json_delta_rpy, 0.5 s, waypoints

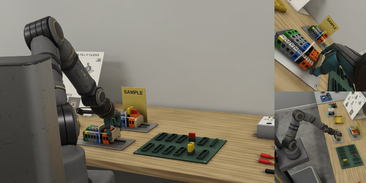R 564 16 45, 16 -3 -99, 95 -25 16, 36, tips 13 4 105, 12 70 105, 5 37 54. Base. Camera -842 -444 555, 94 25 -24, 24 -97 -7

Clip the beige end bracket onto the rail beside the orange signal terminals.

{"arm": {"position": {"x": 0.9, "y": 3.5, "z": -5.3}, "rotation": {"roll": 2.4, "pitch": -0.1, "yaw": 0.9}, "grip": 0.27, "thumb": {"thumb_x": 2.0, "thumb_y": 33.0, "thumb_z": -6.0}, "index": {"index_x": 4.0, "index_y": -30.0, "index_z": -7.0}, "middle": {"middle_x": 0.0, "middle_y": 0.5, "middle_z": -0.9}}, "base": {"forward": 0.0, "left": 0.1, "turn_left": 0.0}}
